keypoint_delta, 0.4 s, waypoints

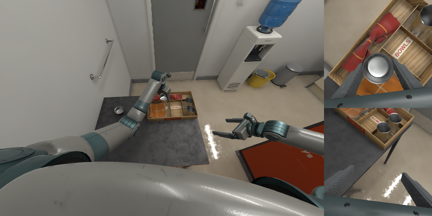R 379 644 271, -34 84 43, 79 0 62, 126. L 18 702 560, 16 97 20, 79 -1 -61, 75. Base. Head 7 57. Camera 1626, 0 84 54, 100 0 0

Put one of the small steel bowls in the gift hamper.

L594510483494500515496498494 B500500500
